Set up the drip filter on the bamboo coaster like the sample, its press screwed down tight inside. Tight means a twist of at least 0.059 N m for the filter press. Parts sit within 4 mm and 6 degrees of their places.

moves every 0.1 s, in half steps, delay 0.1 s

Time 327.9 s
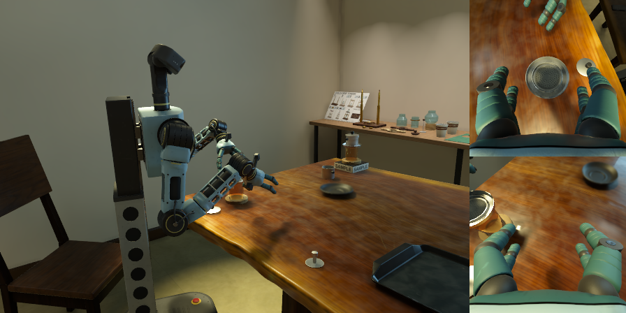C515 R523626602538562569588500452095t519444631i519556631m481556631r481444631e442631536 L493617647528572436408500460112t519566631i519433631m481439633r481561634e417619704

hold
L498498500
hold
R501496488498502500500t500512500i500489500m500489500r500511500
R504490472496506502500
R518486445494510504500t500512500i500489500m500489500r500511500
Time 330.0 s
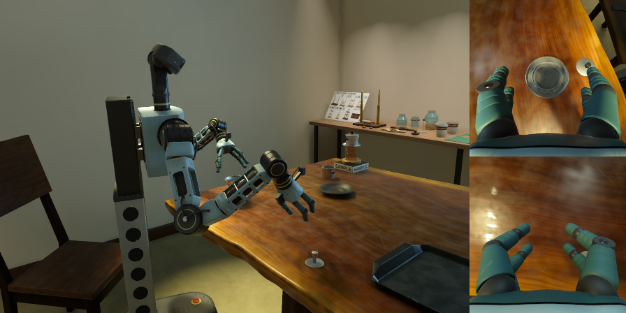C515 R550626530542585532559501419051t519466631i519534631m481534631r481466631e462620512 L493617647528572436408500460112t519566631i519433631m481434631r481566631e417619704

R513516363489524515500e511462459
R510522376489522513500e512470469
R508530402491520511500e509478479
R508532436493514510500e507488488
R506528464496510506500
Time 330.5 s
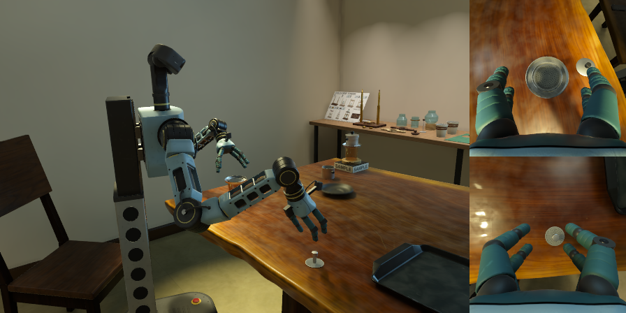C515 R553630503537591520546501411051t519466631i519534631m481534631r481466631e464613503 L493617647528572436408500460112t519566631i519433631m481434631r481566631e417619704

hold
hold
hold
R498500502498500500500
hold
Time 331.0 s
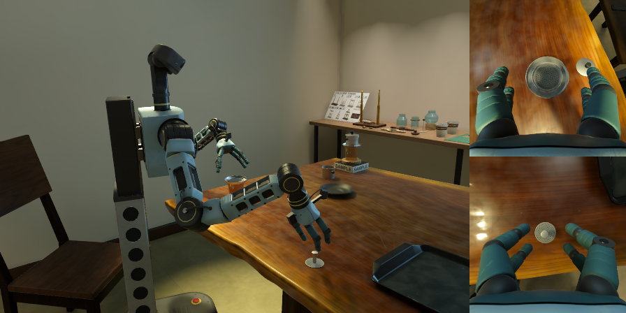C515 R554634499536592517542500409051t519466631i519534631m481534631r481466631e465612502 L493617647528572436408500460112t519566631i519433631m481434631r481566631e417619704

hold
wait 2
R498496502
R498496504
hold
hold
